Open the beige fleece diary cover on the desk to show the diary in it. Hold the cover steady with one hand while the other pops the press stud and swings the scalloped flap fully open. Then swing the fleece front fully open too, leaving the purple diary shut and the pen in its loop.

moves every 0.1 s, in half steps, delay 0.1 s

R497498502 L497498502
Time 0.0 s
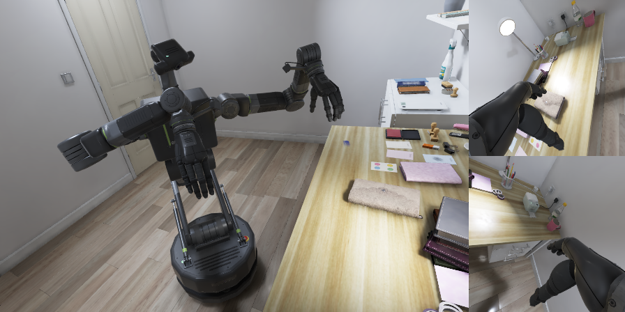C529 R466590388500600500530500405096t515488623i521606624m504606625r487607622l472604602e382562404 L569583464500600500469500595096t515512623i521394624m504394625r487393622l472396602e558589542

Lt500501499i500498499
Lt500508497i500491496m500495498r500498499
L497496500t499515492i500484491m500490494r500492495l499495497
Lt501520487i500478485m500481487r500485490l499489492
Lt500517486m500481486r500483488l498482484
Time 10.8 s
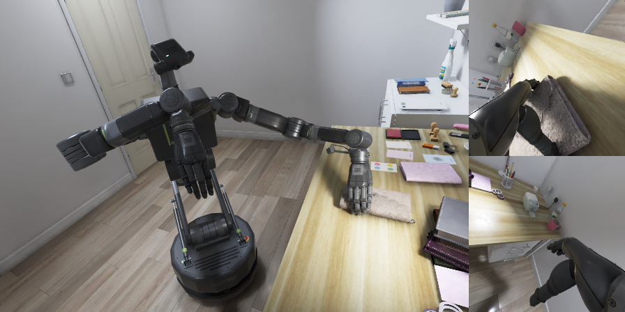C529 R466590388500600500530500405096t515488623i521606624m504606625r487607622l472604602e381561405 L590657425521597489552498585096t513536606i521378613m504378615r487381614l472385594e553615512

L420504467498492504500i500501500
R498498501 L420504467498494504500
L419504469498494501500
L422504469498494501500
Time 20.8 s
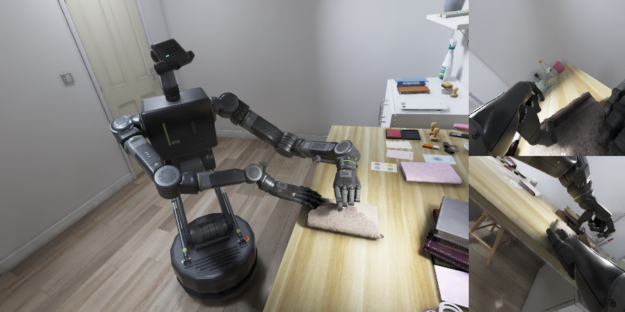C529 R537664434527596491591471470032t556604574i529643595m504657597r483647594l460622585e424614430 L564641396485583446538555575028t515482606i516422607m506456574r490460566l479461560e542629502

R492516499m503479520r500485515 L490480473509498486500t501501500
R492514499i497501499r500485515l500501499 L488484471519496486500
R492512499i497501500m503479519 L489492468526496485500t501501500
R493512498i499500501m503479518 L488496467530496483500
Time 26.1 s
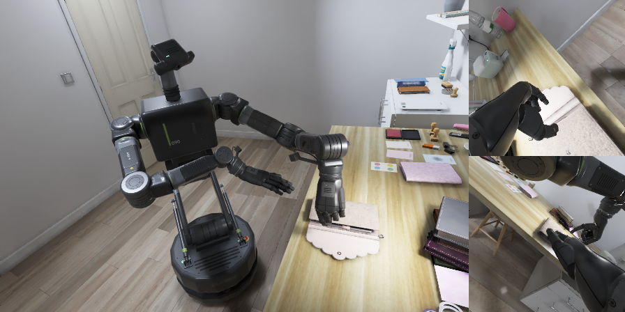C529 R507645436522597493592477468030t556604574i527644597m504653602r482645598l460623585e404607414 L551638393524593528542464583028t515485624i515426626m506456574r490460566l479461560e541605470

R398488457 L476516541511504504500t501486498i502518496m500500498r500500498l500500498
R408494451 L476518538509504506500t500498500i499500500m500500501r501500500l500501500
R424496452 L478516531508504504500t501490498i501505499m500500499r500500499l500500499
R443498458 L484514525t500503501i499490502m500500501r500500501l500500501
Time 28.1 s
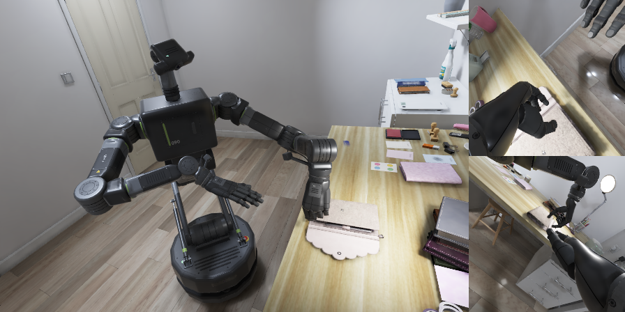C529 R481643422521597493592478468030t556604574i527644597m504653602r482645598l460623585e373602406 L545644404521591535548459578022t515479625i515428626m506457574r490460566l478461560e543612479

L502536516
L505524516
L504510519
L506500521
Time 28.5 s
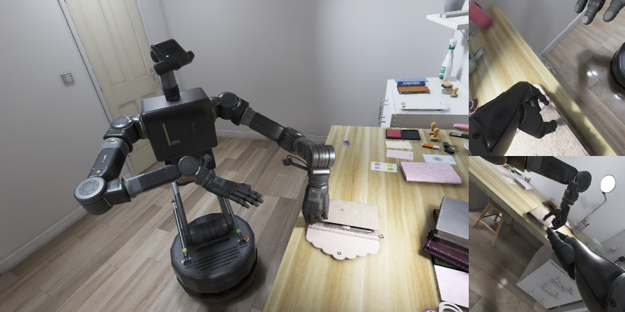C529 R481643422521597493592478468030t556604574i527644597m504653602r482645598l460623585e373602406 L546650407521591535547459578022t515479625i515428626m506457574r490460566l478461560e544615482

L504486515502500499500
L500478507
L499468506503500498500
L503460510503500498500
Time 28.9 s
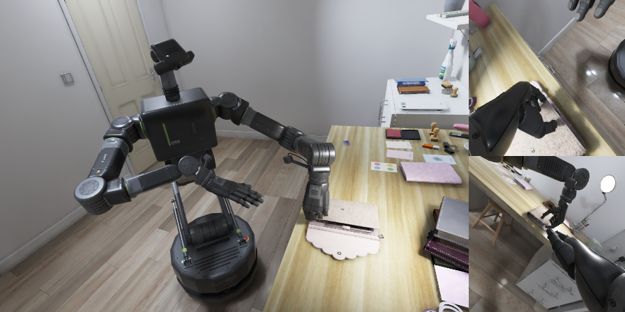C529 R481643422521597493592478468030t556604574i527644597m504653602r482645598l460623585e373602406 L547649410522591535547459578022t515479625i515427626m506457574r490460566l478461560e545615484

L506454521500500500500
L510450530495500504500
L516450538490500507500
L519454546486500511500
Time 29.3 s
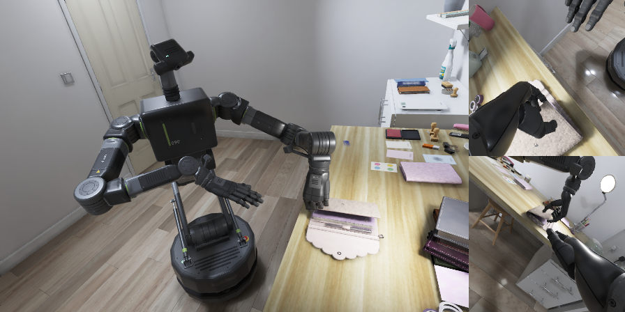C529 R481643421521597493592478468030t556604574i527644597m504653602r482645598l460623585e373602406 L548640414522591535547459578022t515479625i515427626m506457574r490460566l478461560e548612486

L520460550483500510500
L523466553481500512500
L525474556478500514500
L526482558476500515500
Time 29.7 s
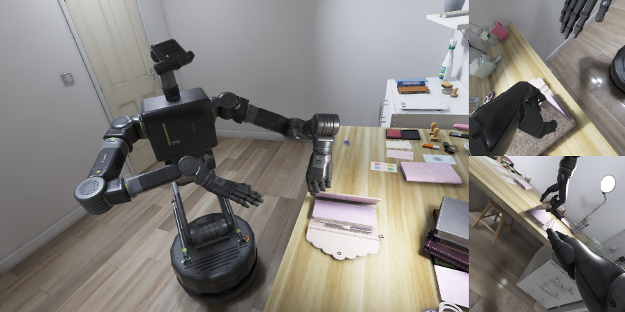C529 R481643422521597493592478468030t556604574i527644597m504653602r482645598l460623585e373602406 L553632423515596523550473582022t515479625i515427626m506457574r490460566l478461560e553611499

L527490560473500518500
L526496558470500520500
L525504556467500520500
L525512556467500520500
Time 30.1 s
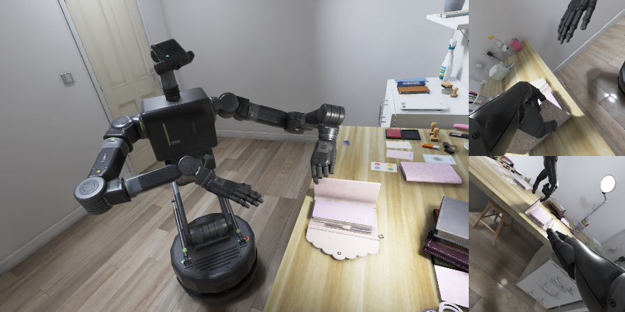C529 R481643422521597493592478468030t556604574i527644597m504653602r482645598l460623585e373602406 L558631434502600504552496585022t515479625i515427626m506457574r490460566l478461560e556610520

L525516556467500520500
L524520555468500521500
L519528546472500519500
L514536539478500514500
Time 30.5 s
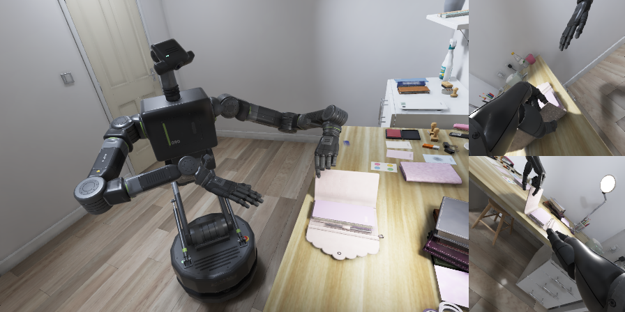C529 R481643422521597493592478468030t556604574i527644597m504653602r482645598l460623585e372602406 L564634446486596477550527582022t515479625i515427626m506457574r490460566l478461560e548621538

L511542534486500508500
L508546531494500505500
L509548526
L506546521503500498500
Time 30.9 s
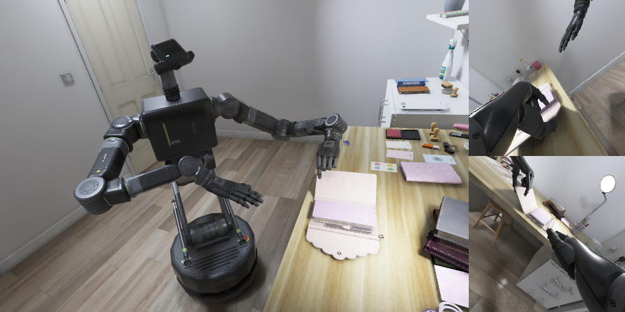C529 R481643422521597493592478468030t556604574i527644597m504653602r482645598l460623585e372602406 L566642452481593467548538579022t515479625i515427626m506457574r490460566l478461560e543627541

L505540516505500496500
L502534513506500498500
L502522513506500498500
L504510515505500496500
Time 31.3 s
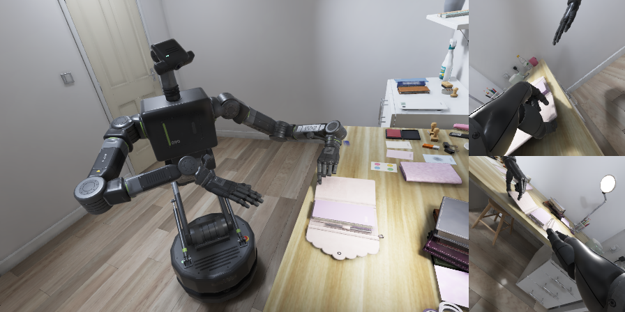C529 R481643422521597493592478468030t556604574i527644597m504653602r482645598l460623585e372602406 L568652456482594470549535580022t515479625i515427626m506457574r490460566l478461560e540629542

L506502518505500496500
L507494522505500496500
L507476522506500495500
L505462516506502495500
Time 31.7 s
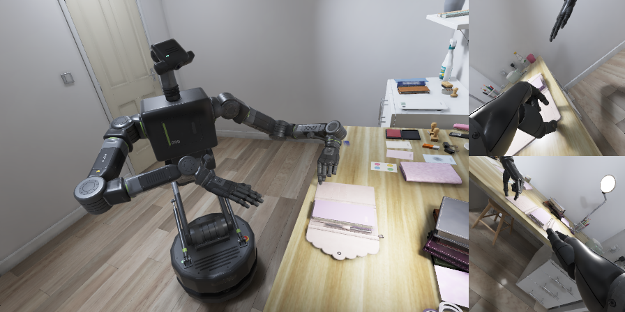C529 R481643422521597493592478468030t556604574i527644597m504653602r482645598l460623585e372602406 L570653459484595473549531581022t515479625i515427626m506457574r490460566l478461560e540628544

L502470509
L498486504502500499500
R498498501
hold
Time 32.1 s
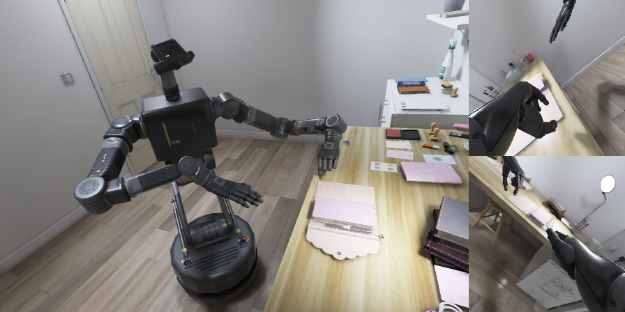C529 R481643422521597493592478468030t556604574i527644597m504653602r482645598l460623585e372602406 L570648461486596476550528582022t515479625i515427626m506457574r490460566l478461560e542626545

hold
L498478501503500498500t500505500i500495500
L499456498509500496500t500511500i500490500
L498434497514500492500t500516500i500485500
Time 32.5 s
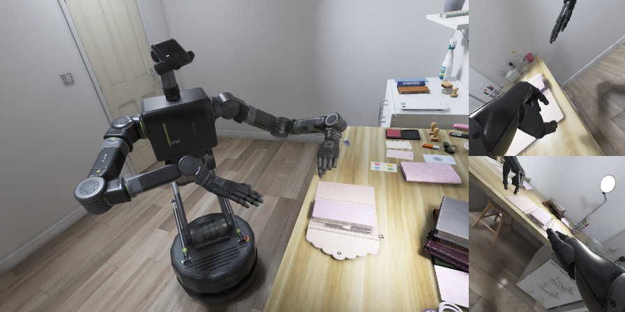C529 R481643422521597493592478468030t556604574i527644597m504653602r482645598l460623585e373602406 L571646462487597478550526582025t515481625i515425626m506457574r490460566l478461560e542625546

L498422494516500491500t500518500i500483500
L498416491517500490500t500518500i500482500
L499418488517500490500t500518498i500484498
L500424487516500491500i500489498e538426487
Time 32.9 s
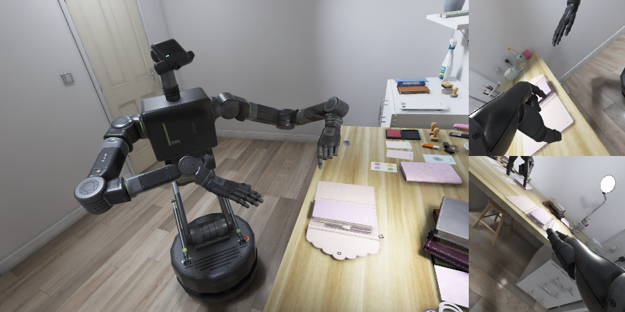C529 R481643422521597493592478468030t556604574i527644597m504653602r482645598l460623585e373602406 L571630460493599489552512585058t515503625i515402626m506457574r490460566l478461560e549615544

L500430487514500492500e533424488
L500442487510500493500e526432488
L500458490508500494500t500501500
L501478494t500501500
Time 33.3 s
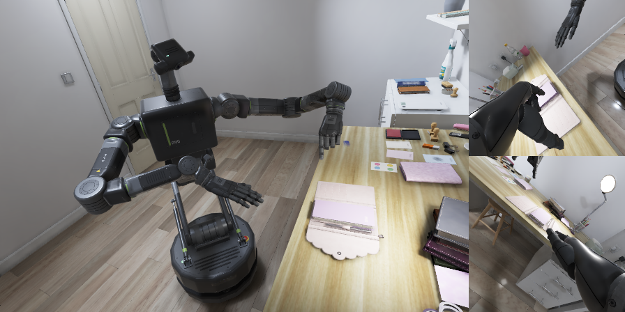C529 R481643422521597493592478468030t556604574i527644597m504653602r482645598l460623585e373602406 L572617458499600499552502585071t515512623i515396624m506457574r490460566l478461560e556599541

L499490498
hold
hold
hold
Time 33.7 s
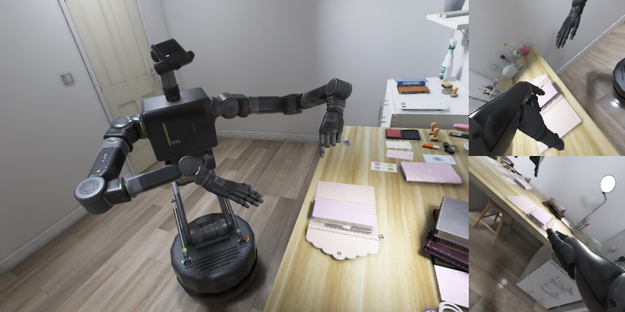C529 R481643422521597493592478468030t556604574i527644597m504653602r482645598l460623585e373602406 L572616457500600500552500585071t515512623i515396624m506457574r490460566l478461560e558595541

hold
hold
hold
hold
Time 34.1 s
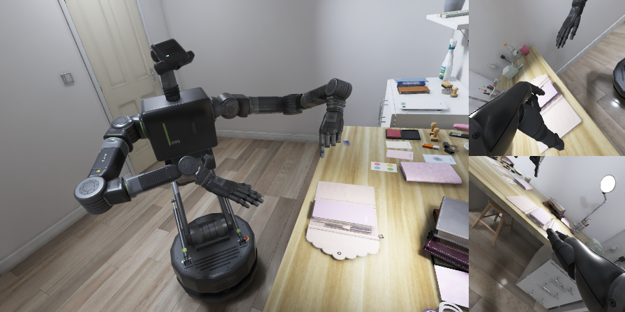C529 R481643422521597493592478468030t556604574i527644597m504653602r482645598l460623585e372602406 L572616457500600500552500585071t515512623i515396624m506457574r490460566l478461560e558595541

hold
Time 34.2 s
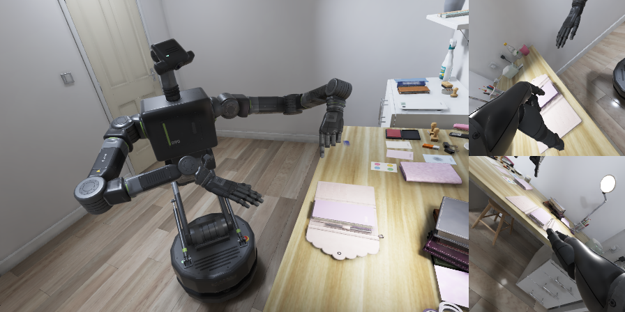C529 R481643422521597493592478468030t556604574i527644597m504653602r482645598l460623585e372602406 L572616457500600500552500585071t515512623i515396624m506457574r490460566l478461560e558595541

hold
hold
hold
hold
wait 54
done
